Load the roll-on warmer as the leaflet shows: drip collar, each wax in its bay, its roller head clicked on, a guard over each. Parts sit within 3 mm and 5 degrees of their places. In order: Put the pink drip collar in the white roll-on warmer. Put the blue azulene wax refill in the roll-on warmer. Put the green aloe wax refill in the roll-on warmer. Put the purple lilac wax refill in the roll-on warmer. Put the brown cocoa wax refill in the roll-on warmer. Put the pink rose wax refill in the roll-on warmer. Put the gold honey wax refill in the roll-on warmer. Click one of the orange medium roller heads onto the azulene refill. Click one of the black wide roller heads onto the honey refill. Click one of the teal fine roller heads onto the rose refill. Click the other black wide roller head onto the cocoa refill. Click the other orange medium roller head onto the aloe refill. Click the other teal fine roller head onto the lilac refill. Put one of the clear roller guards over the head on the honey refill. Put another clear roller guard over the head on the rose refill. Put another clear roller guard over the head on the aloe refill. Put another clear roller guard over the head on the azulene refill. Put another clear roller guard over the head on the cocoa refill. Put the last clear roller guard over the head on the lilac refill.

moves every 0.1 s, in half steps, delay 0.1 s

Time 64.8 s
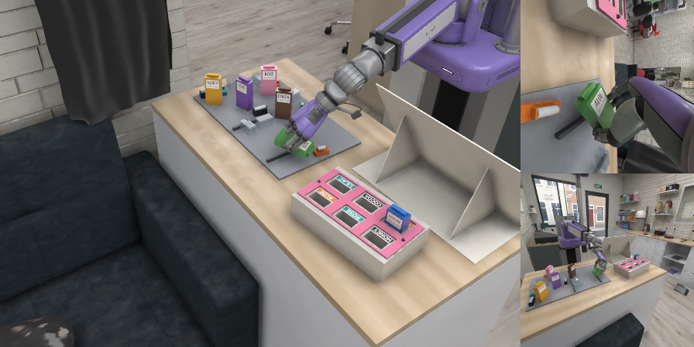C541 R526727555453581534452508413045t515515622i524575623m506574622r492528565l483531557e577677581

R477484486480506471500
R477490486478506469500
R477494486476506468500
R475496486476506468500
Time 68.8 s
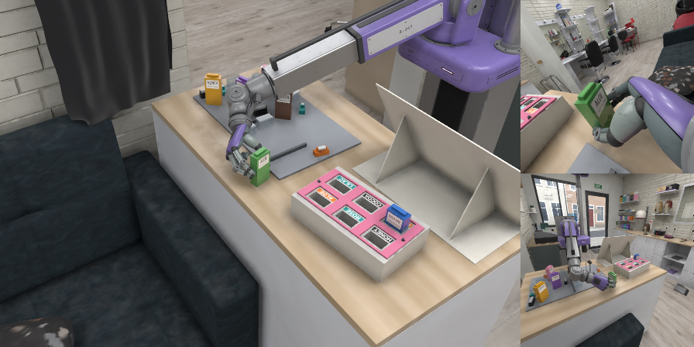C541 R503734531562550440432496426045t516515622i524575623m506574622r492528564l483531556e511706593

R500500502500500502500
hold
hold
Rt501511498i499493499m500495499
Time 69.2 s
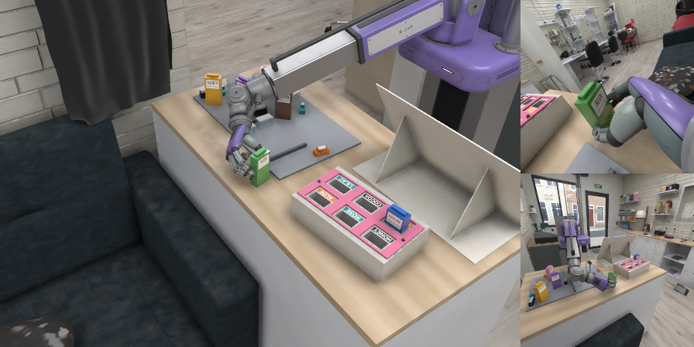C541 R503734532562551440432496426045t516515622i524575623m507574622r492528564l483531556e511706593

Rt499500500i499500500m500501500r500500501
Rt500499500i500501500r500501500
Rr500500499
Rt500499500i500501500m500501500r500500499
Ri500501500
Rt499495500i500505500m500505500r500500501l500500501
Rt499492499i500510500m500509500r499500505l499500502
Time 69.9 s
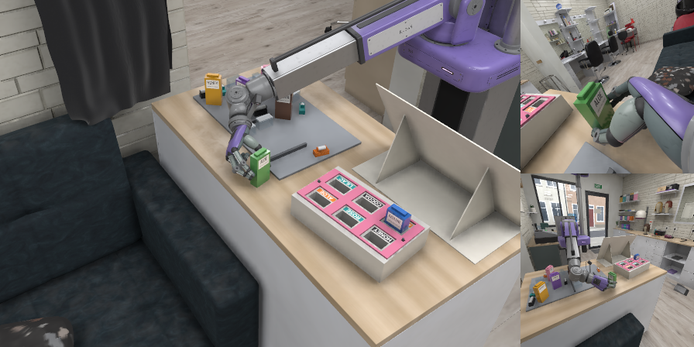C541 R502734532562551440432496426050t516512622i524577623m507577623r493529565l484531556e511706593

R502498502t499491499i500512499m500512500r499501509l499500508
Rt500496499l499500510
Rt499500500r499502507l500501507
Rt500502500i500501500l500501505
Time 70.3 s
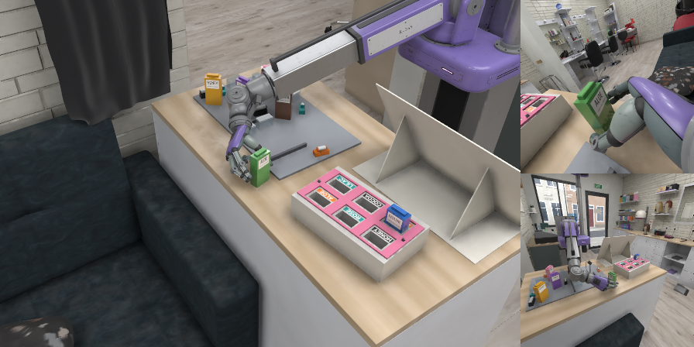C541 R503734532562551440432496426070t515504621i524590622m507589623r491530575l482531566e511706593

R498496504l500501504
R495492508r500501502l500501504
R487486515l500500502
R481482519l500500502
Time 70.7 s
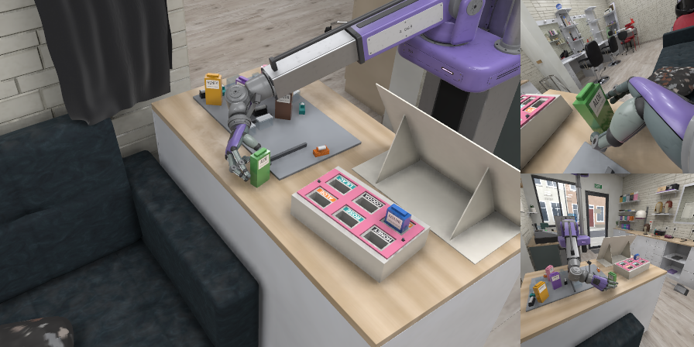C541 R502734532562551440432496426069t515505622i524590622m507589623r491531578l482532569e511706593

R478478524
R478478526
R481472521
R491462511
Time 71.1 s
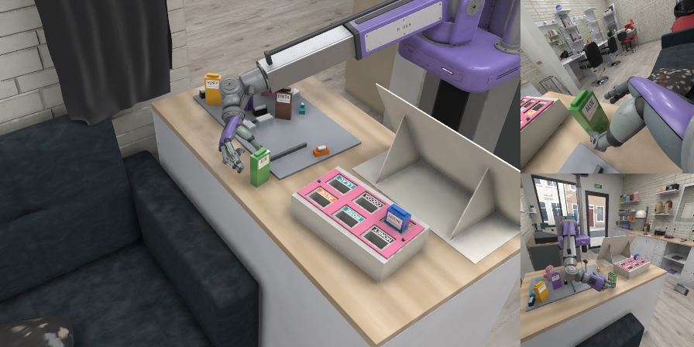C541 R497729537562551440432496427069t515505622i524590622m507589623r491531579l482532570e506702598

R502446502504508502500t500502500i500493500m500496500
R508430499509518507500t500506500i500490500m500493500
R512430499515526511500t500508500m500490500
R512440499517530511500t500510500i500493500m500494500
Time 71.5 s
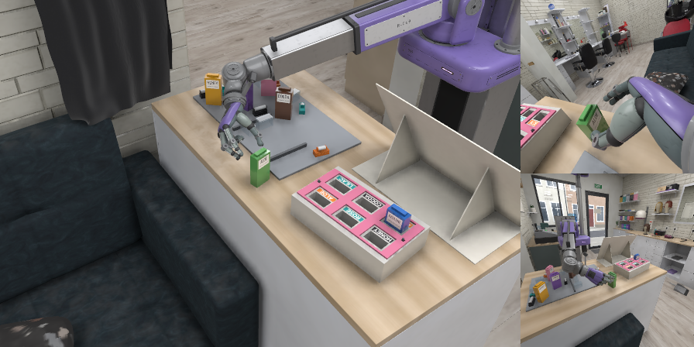C541 R497717537553557437425497434056t515511622i524581623m507583623r491531579l482532570e513688598

R510458497519532511500t500508500i500495500m500495500
R512468497519532511500t500499500i500498500m500499500
R512476497521532509500t500502500i499495500m500495499r500499497l501500499
R512480495521532507500t500497500i500499500m500498500r500500499l500500501
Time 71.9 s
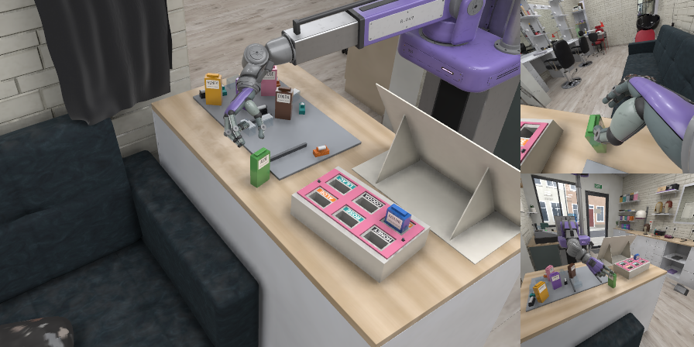C541 R498711537536568436414499450047t515516622i524577623m507579623r491531579l482532570e524679596

R510482495522534504500t500502500
R512484495522534504500t500502500
R510486495522532504500
R510488495522532502500t500503500i500498500m500498500l501501500
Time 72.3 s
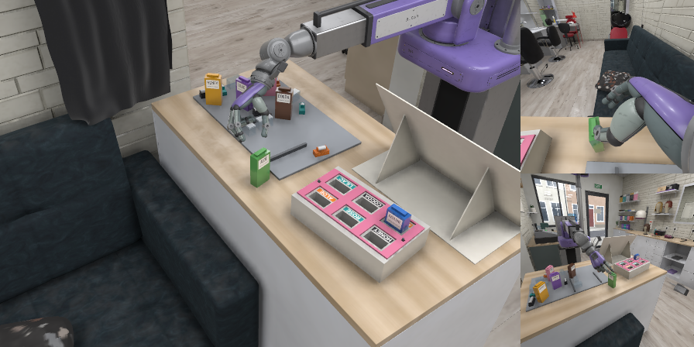C541 R500708535518579442403503474044t515518622i524576623m507577623r491532578l482532571e539669587

R510490493522532500500t500511498i499494500m499493499r500499496l501500498
R510492493524534498500t500501500i500501500m499500500r500500499l500501500
R508492495524532498500m500502500
R508492495524532496500i500503500r500500501
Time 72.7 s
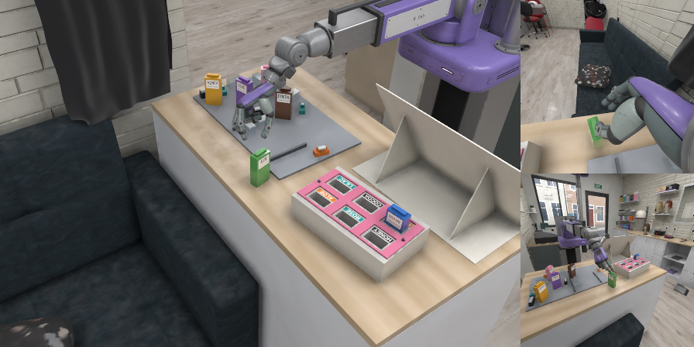C541 R501707534506588453400505498039t515521621i524575623m506575622r491532578l481532570e546663577

R508494495522532494500
R508494493522534494500l501500501
R506496496522534492500
R506498496521532490500
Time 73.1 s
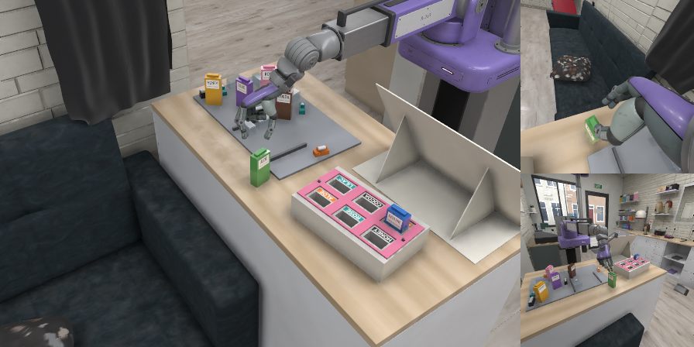C541 R502706533500593464402507519041t515519622i523576623m506576622r491531578l482532570e549659568

R508498493521532488500
R506498494521532488500
R506500494519532487500
R506504496517532485500
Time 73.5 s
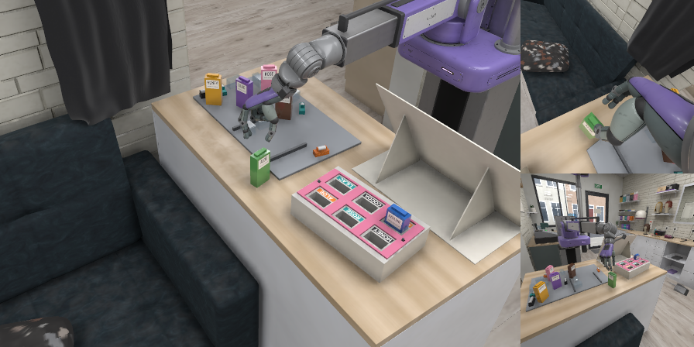C541 R503706532501597478410510542041t515519622i523576623m506576622r491531578l482532570e548656554

R506506496517532485500
R504510496515530485500
R504516496513526485500
R502522498509518489500
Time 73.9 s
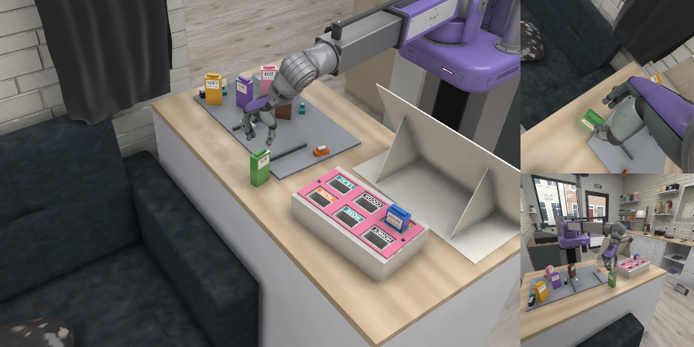C541 R504708531507599488423513562041t515519622i523576623m506576622r491531578l482532570e543656543

R502518502506510494500
hold
hold
R500498502
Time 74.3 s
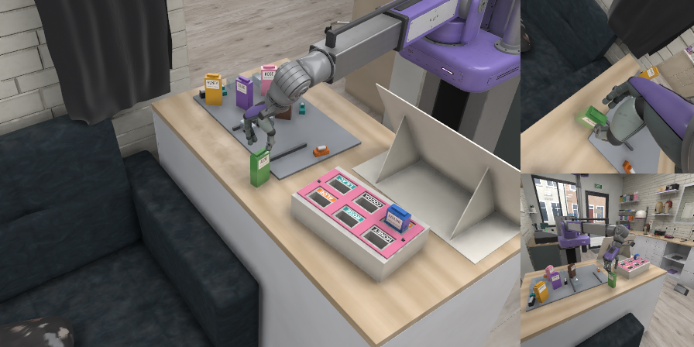C541 R504711531510599491428514568041t515519622i523576623m506576622r491531578l482532570e539658538

hold
hold
hold
R500498504
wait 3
R502508502
R502520502498502500500
R500532502
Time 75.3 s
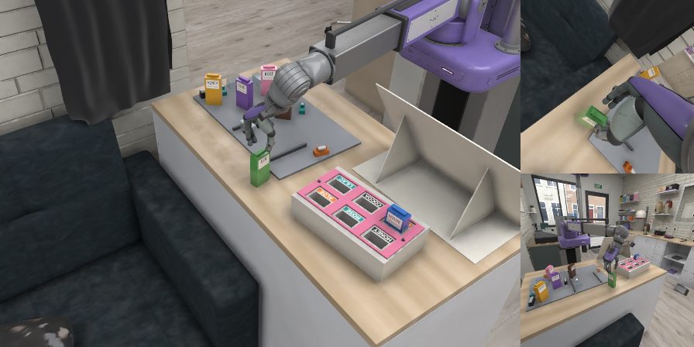C541 R504714531510599491428514568041t515519622i523576623m506576622r491531578l482532570e539660538

R500536502
R500534502
R502526502
R500512502
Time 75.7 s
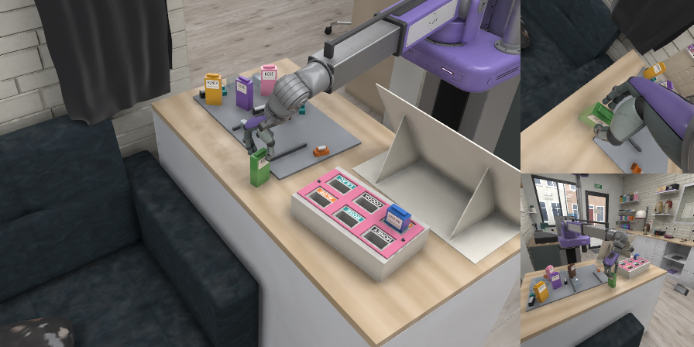C541 R504720531510599490428514568041t515519622i523576623m506576622r491531578l482532570e539665538

hold
R500498504
Rt500501500m500499500
Rt500505500i500496500m500496500
hold
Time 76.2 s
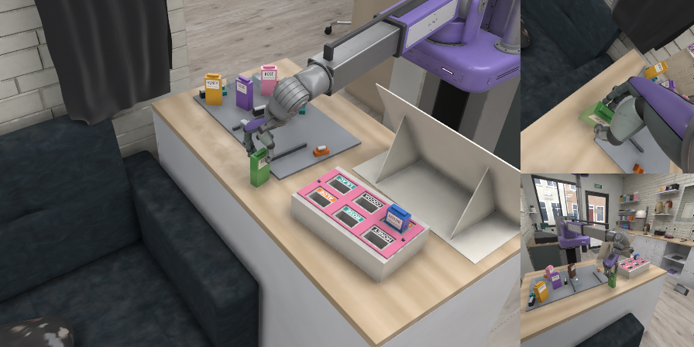C541 R504721531510599490428514568040t515520622i523576623m506575622r491531578l482532570e539667538

Rt500504500m500496500
Rt499503500i500497500m500496500
Rt499503500m500496500
Rt500504500i500497500m500496500
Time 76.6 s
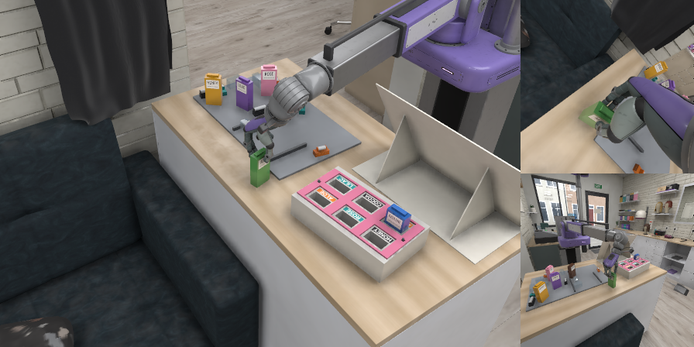C541 R504721531510599490428514568029t515526622i523570623m506569622r491531578l482532570e539667538

Rt500504500i500497500m500496500
Rt500504500m500496500
Rt500499500i500497500m500499500
Rm500501500
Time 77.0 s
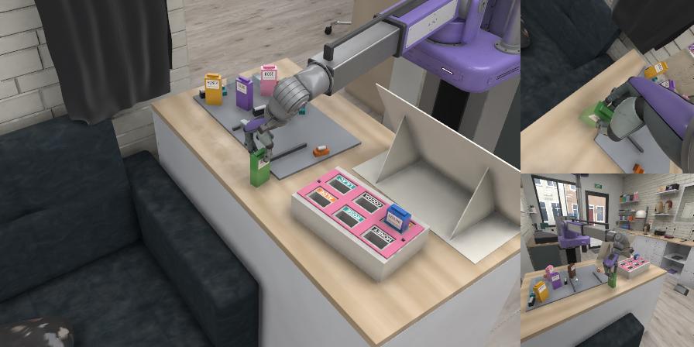C541 R504721531510599490428514568024t515528622i523567623m506566623r491531578l482532570e539667538

Ri500497500
Ri500497500
hold
Rt501506499i500499500m500497500r500500499
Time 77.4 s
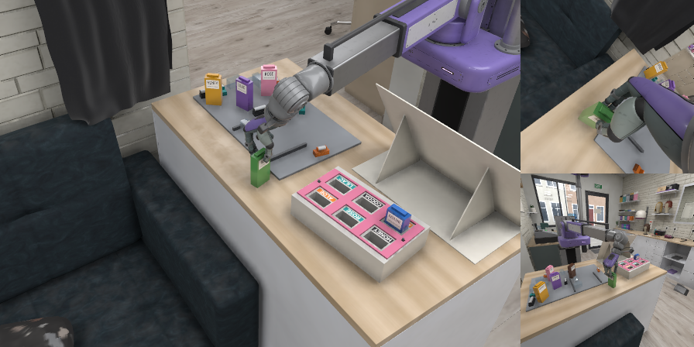C541 R504721531510599490428514568025t515526622i523565623m506567623r491531578l482532570e539667538

Rt501513497i500497499m500494498r500499496l501499497
Rt502516495i499494498m500493497l502499496
Ri499493498r500499496
Rt501514496i499491499m499492498r500499496l502499496
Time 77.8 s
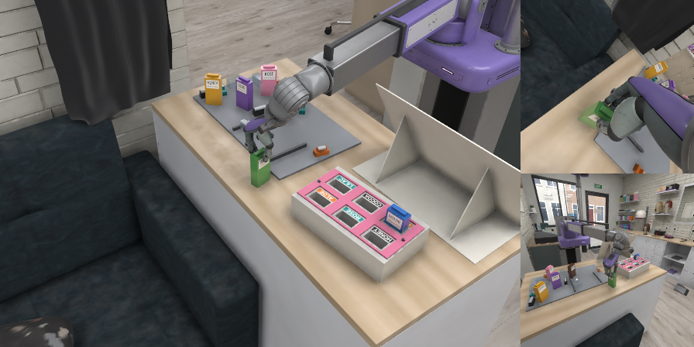C541 R504721531510599490428514568021t515530621i523565623m507566622r491531575l483531567e539667538

Rt501513496i499491498m499492498r500499496l501499496
Rr500499496l501499496
Ri499492498r500499496l501499496
R502490502r500499496l501500497
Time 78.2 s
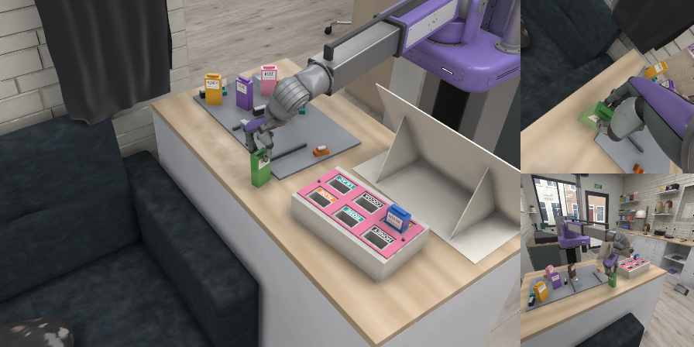C541 R504721531510599490428514568020t515529622i524565623m506565623r492529571l484530561e539667538

R504472500500498500500r500499496
R510452493500490500500r500499496l500501498
R517438485500480500500
R527438478502470500500r500500496l500501499
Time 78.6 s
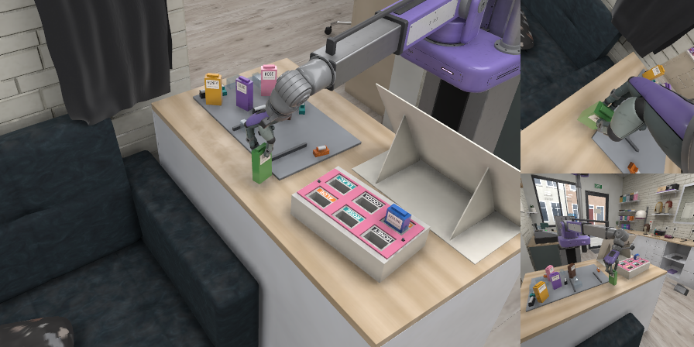C541 R506714529511599491424514563020t515529622i524565623m506565623r492528567l483530558e542660537

R530450472502464500500
R532466470502462500500
R534474468502462500500
R534476470502462500500r500501497l501500500
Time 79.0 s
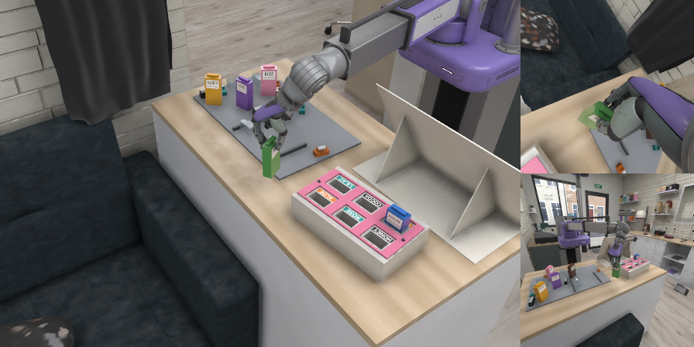C541 R512706523513599496411513544020t515529622i524565623m506565623r492528565l483531557e547655536

R534478470502462500500
R534478470500462500500
R534478470500464500500
R534478472502464500500
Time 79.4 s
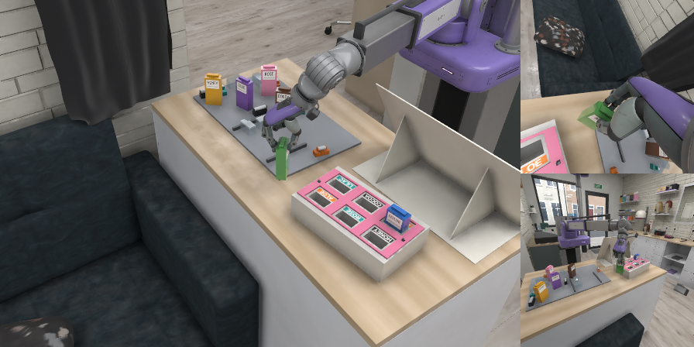C541 R519702517513599501403513519020t515529622i524565623m506565623r492529564l483531556e555651535

R536478469502462502500
R534478470502462502500
R534478470500462500500
R534478470500462500500
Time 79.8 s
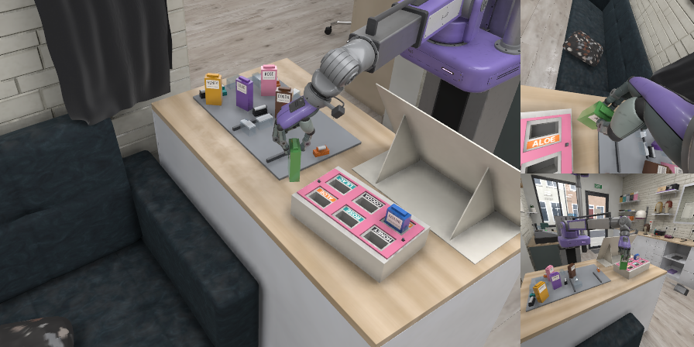C541 R527698509511599506401512490020t515529622i524565623m506565623r492529564l483531556e563647533

R534478472500462502500
R534478470502462502500
R534478470502464502500
R534482470500462500500
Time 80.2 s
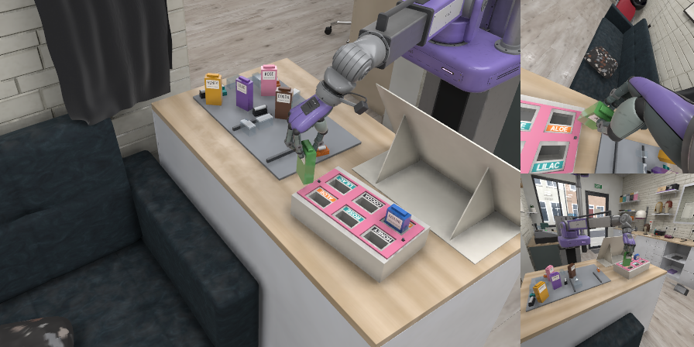C541 R533694502508599511407511464020t515529622i524565623m506565623r492529564l483531556e568644531

R534486472500462500500
R534500472500464502500
R532518474500466502500
R525534480500474500500
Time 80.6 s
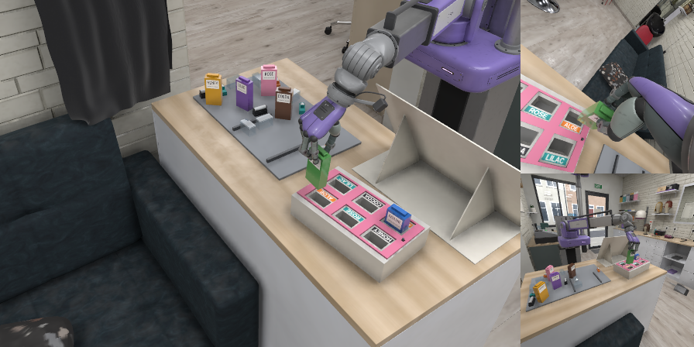C541 R540695496503599513420510441020t515529622i524565623m506565623r492529564l483531556e572645530

R513538491500486500500
R506528498498494500500
R502512502
hold
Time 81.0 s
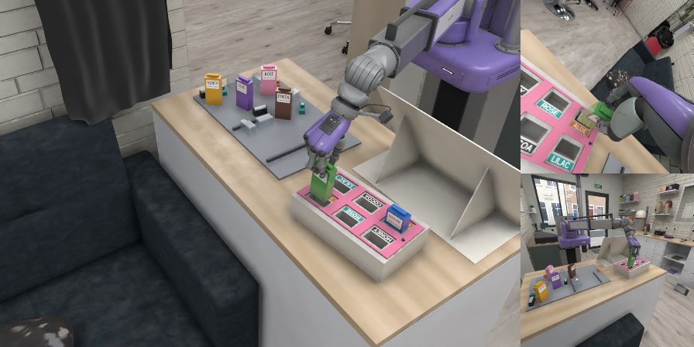C541 R542701494502599513424510436020t515529622i524565623m506565623r492529564l483531556e573650530

hold
R500504504
R500510504500500502500
R500512502
R500510502
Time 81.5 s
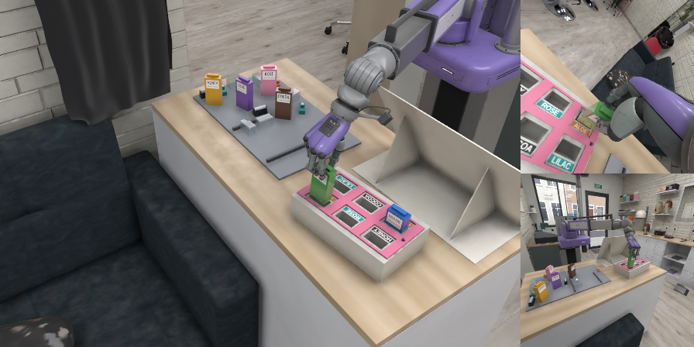C541 R542703494502599513424510436020t515529622i524565623m506565623r492529564l483531556e573652530

R502506500
R504502498
R504500500
R500504504498500498500t500513496l500500501
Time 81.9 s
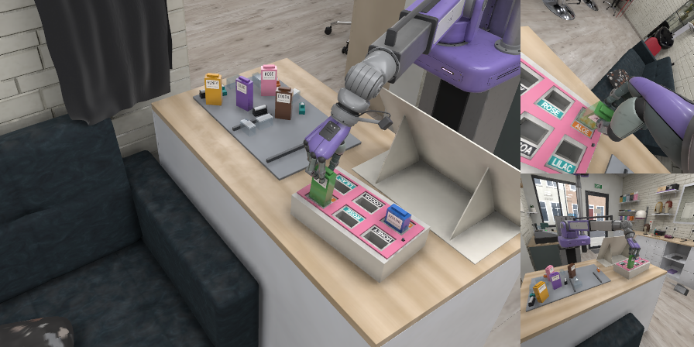C541 R542704494502599513424510436020t515529622i524565623m506565623r492529564l483531556e573653529

R495506510494500494500
R491508513491500493500
hold
hold
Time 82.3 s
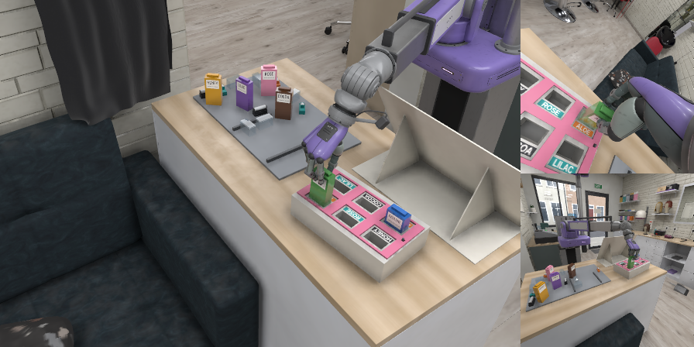C541 R541706495505599510424510435020t514529622i524565623m506565623r492529564l483531556e571655532

hold
R500496504
hold
hold
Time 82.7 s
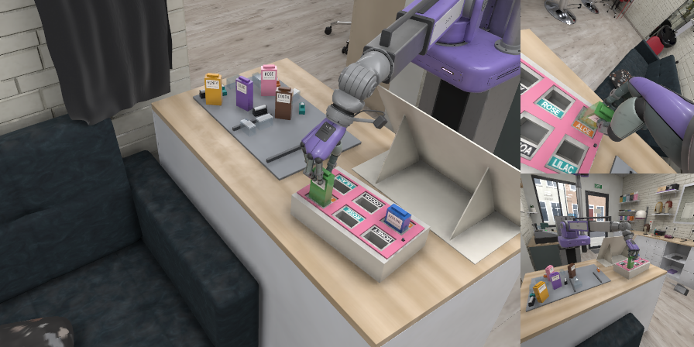C541 R541707495505599509424510435020t514529622i524565623m506565623r492529564l483531556e571655533

R500512504498504498500
R498528506496506498500
R498540506496504498500
R500540504
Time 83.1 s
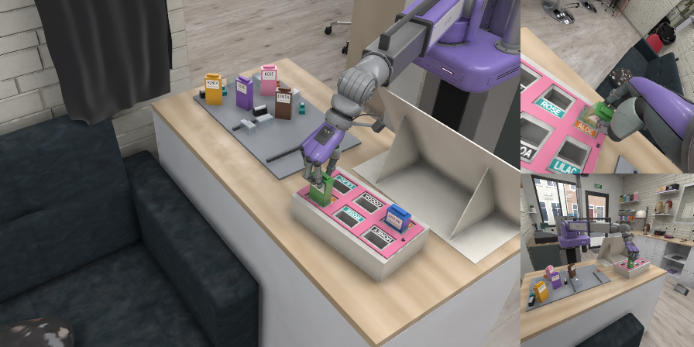C541 R541711495506600507423509437020t514529622i524565623m506565623r492529564l483531556e571658533

R500534504
R500522504
R500512504
R500504502t501510497i499494498m500494497r500500499
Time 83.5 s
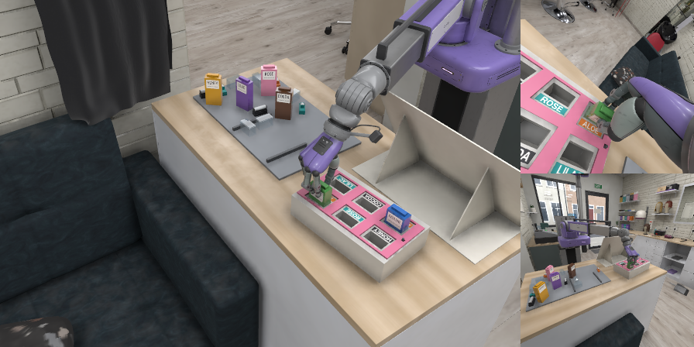C541 R541718495507600507423510437020t514529622i524565623m506565623r492529564l483531556e570665534

R500500502t500503499i500498499m500498499
Rt500499500i500501500m500501500r499500500l500500499
Rr499500500l500500499
Ri500501500m500501500r500500499l500500501
Rt500499500i500501500m500501500r501500500l500500501
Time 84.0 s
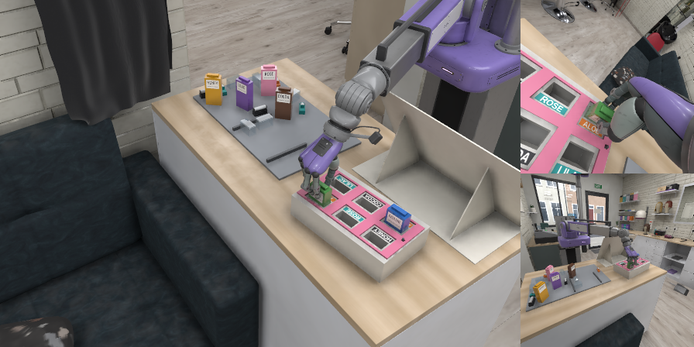C541 R541718495507600507423509437024t514527622i524566623m506567623r492529564l482531556e570665533

Rt500497500i500503500m500503500
Rt500493500i500507500m500507500r500500503l500500502
Rt501494500r499501507l500500508
Rr499501509l500501510
Rt501499500r499500503l500501508
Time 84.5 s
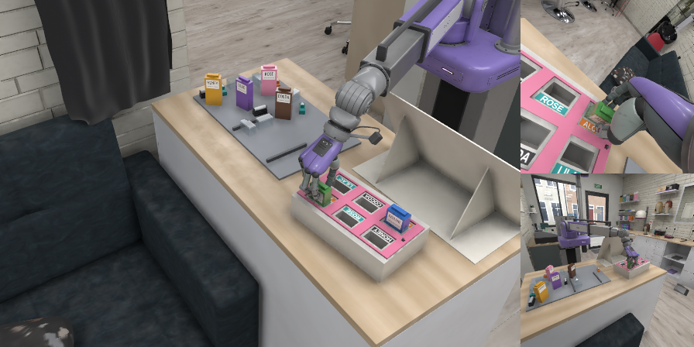C541 R541718495507600507423509437037t515521622i524573623m506574623r492530571l482531563e570665533

Rr500501503l500501506
R500494504r500501503
R500480504l500501504
R499462508t500498500i500503500m500502500r499501503
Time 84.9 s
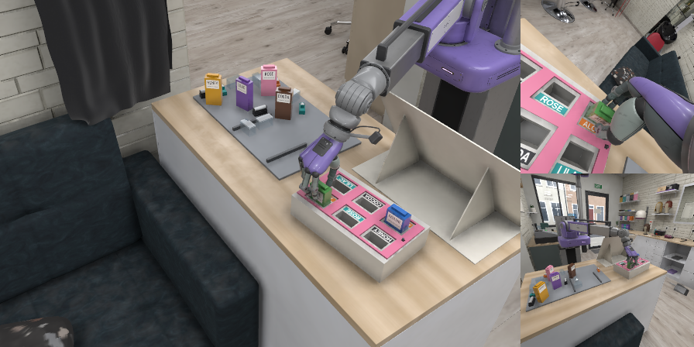C541 R541717495507600507423509437038t515521622i524573623m506574623r492531576l482532569e570664534

R492440525
R483432545500498500500i500502500r500500501
R473444570
R466466591500496498500
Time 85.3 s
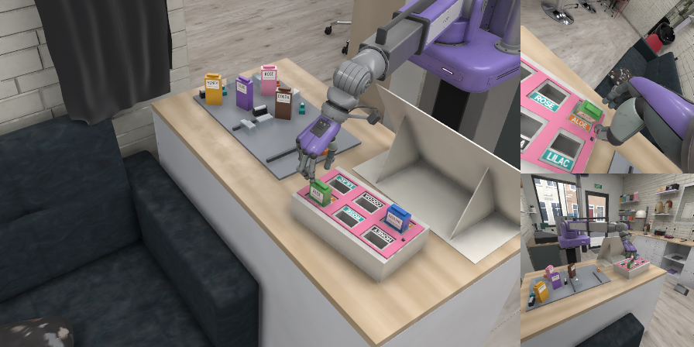C541 R538705503506600507423509436042t515519622i524576623m506576623r491531578l481532570e568654541

R461486605500496498500
R459496605500496500500
R459498605502496500500
R459500605502496498500
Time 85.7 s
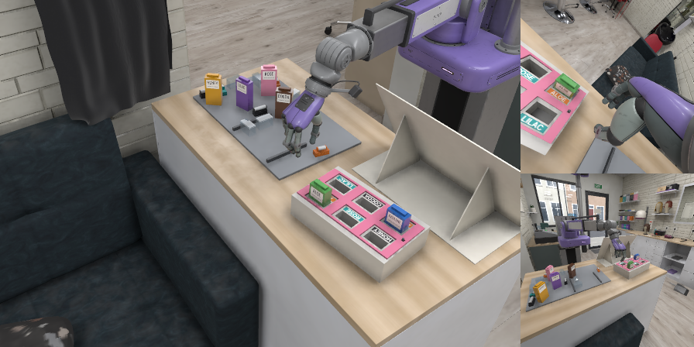C541 R530704522507600507425510434042t515519622i524576623m506576623r491531578l481532570e563653556

R459500607502496498500
R459500605502496500500
R459500605502496500500
R459500607502496500500
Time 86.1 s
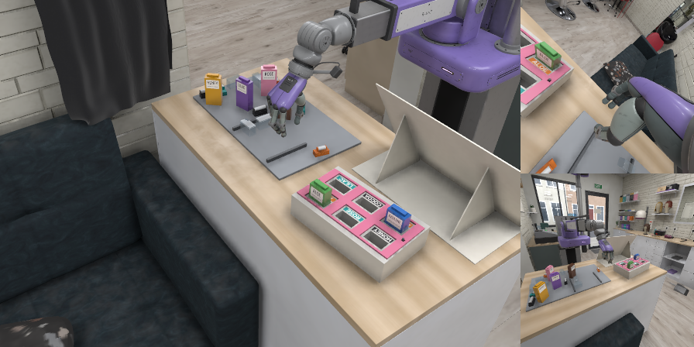C541 R521704545508599508428511432042t515519622i524576623m506576623r491531578l481532570e554653579

R459500607500496498500
R459500605500496498500
R459500603502496500500
R459500605502496500500
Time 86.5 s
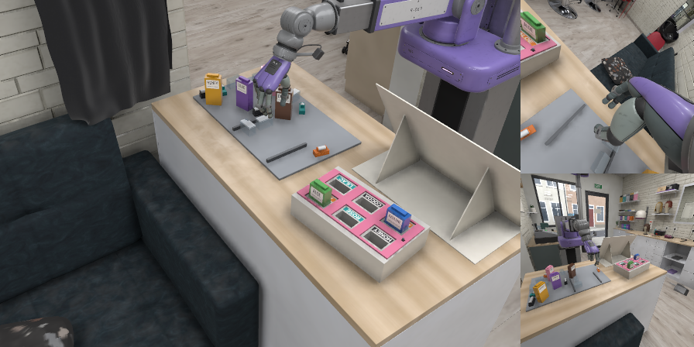C541 R514705564509599508430512430042t515519622i524576623m506576623r491531578l481532570e549654593

R459500605502496500500
R461500605502496500500
R461500605502496500500
R461500605502496498500
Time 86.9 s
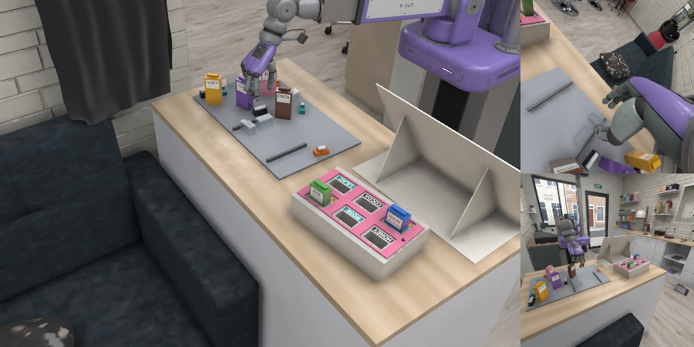C541 R505705585508599509432512428042t515519622i524576623m506576623r491531578l481532570e542654610

R459502603
R459502603502496500500
R463502599502496500500
R466502589
